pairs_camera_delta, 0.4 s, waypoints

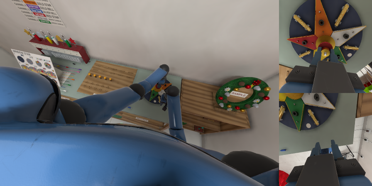R 203 94 797, 0 46 89, 96 24 -12, 37. L 182 -75 925, 0 45 89, 3 89 -45, 28. Base. Camera 881, 0 -45 -89

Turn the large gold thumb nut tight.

R: position x=+0 y=+0 z=+0 | L: position x=+0 y=+0 z=+0 rotation rx=-0.2 ry=+22.9 rz=+45.3 grip=-28 | base forward=+0 left=+0 turn_left=+0.0
